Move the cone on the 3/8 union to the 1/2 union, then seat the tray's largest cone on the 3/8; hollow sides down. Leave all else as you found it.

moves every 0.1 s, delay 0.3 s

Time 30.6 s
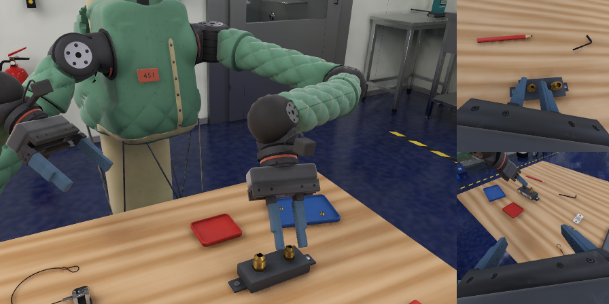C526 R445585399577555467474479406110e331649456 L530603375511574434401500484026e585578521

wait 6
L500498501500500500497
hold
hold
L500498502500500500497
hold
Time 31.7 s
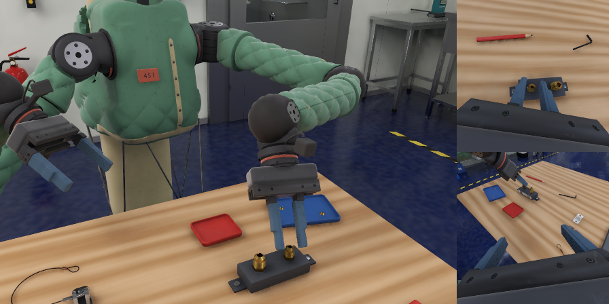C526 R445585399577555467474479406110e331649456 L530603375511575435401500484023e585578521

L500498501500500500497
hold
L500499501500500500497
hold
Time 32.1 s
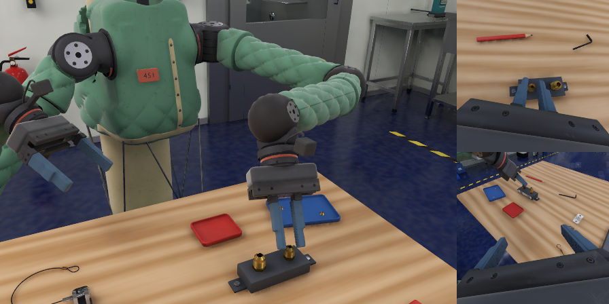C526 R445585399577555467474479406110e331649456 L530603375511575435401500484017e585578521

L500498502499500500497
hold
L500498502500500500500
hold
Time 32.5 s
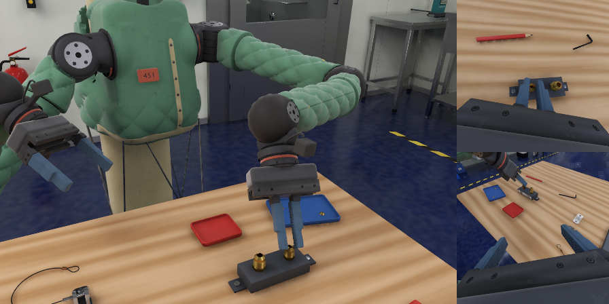C526 R445585399577555467474479406110e331649456 L530603375511575434401500484013e585578521

L500498502500500500497
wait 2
L500498502497500499508
L500498502493500499500
L500498503491500499500
L500498503491500499500
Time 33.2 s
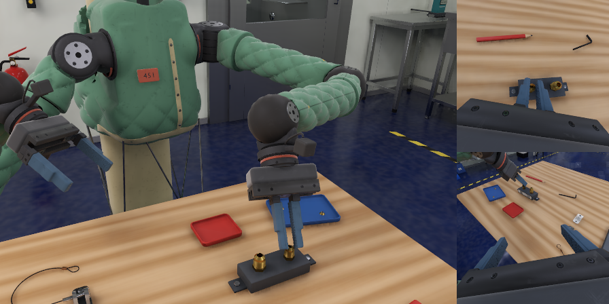C526 R445585399577555467474479406110e331649456 L530603375511574434401500484013e585578521

L500498503492500499500
L500498502493500498500
L500498502495500499500
hold
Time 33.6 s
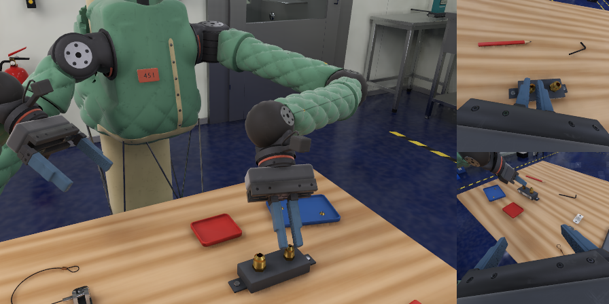C526 R445585399577555467474479406110e331649456 L530603375512563424401500484013e588583525

L500499502
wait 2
L500499502501500500509
L500499503502500500500
hold
L500499502
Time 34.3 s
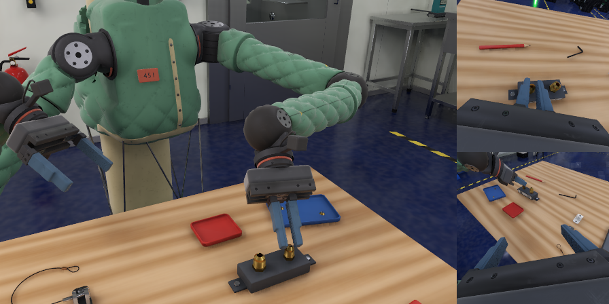C526 R445585399577555467474479406110e331649456 L530603375513560421401500484013e589584526

hold
hold
hold
hold
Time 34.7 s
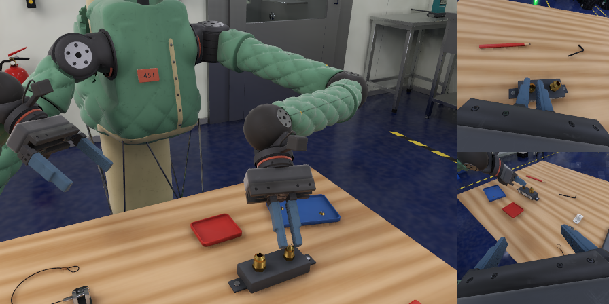C526 R445585399577555467474479406110e331649456 L530603376513561422401500484014e589584525

L500499500501500500500
hold
hold
hold
hold
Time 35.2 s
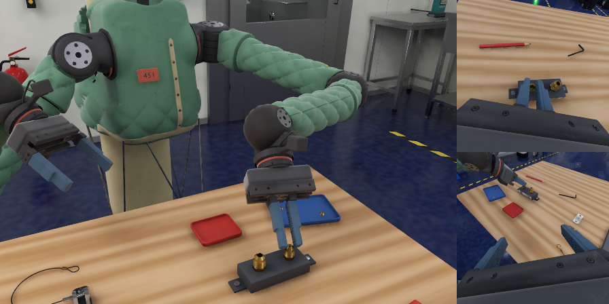C526 R445585399577555467474479406110e331649456 L530603376513562422401500484014e589583525

hold
L500498501500500500510
L500498501500500500504
L500498501500500501512
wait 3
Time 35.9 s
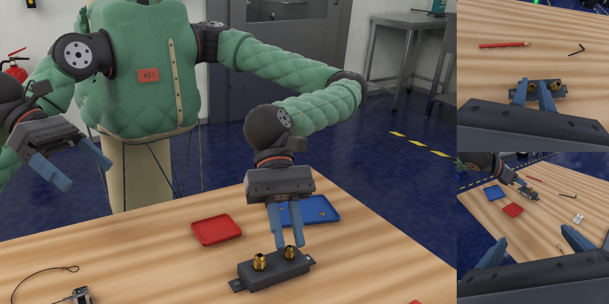C526 R445585399577555467474479406110e331649456 L529603375513562423401500484018e589583525

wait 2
L500493504
L500487506500500500505
L499484509
L498482512500500500527
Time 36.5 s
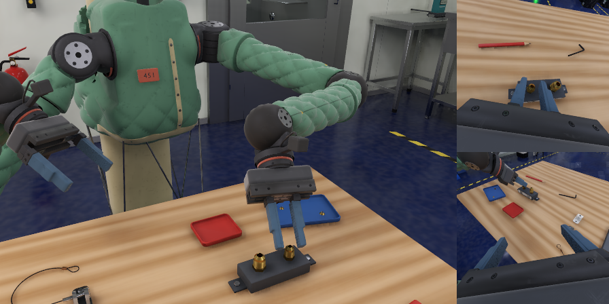C526 R445585399577555467474479406110e331649456 L529603376513562423401500484026e589583525

L498480517
L497478520500500500523
L496477522
L497478522500500500508
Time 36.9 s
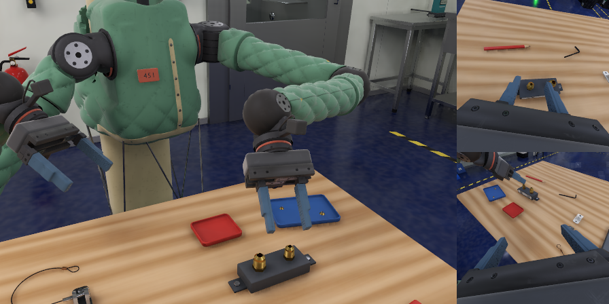C526 R445585399577555467474479406110e331649456 L529595381513562423401500484053e591579527

L498483517
L498489511500500500500
L499495506
hold
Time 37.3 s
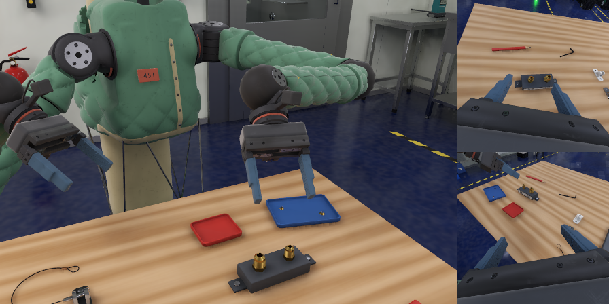C526 R445585399577555467474479406110e331649456 L527587389513562423401500484080e595575531

hold
L500498501
hold
hold
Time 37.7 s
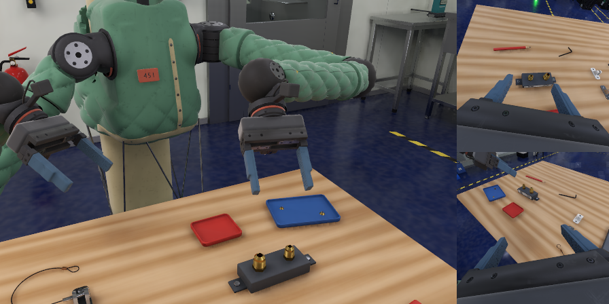C526 R445585399577555467474479406110e331649456 L527586390513562423401500484080e595575532

hold
hold
hold
hold
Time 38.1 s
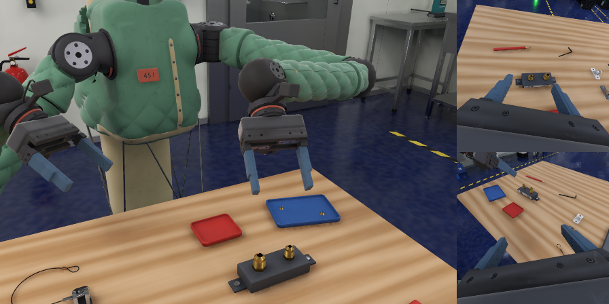C526 R445585399577555467474479406110e331649456 L527586390513562423401500484080e595575532

hold
hold
hold
hold
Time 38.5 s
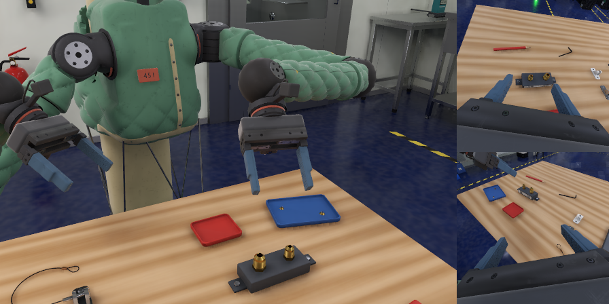C526 R445585399577555467474479406110e331649456 L527586390513562423401500484080e595575532

done
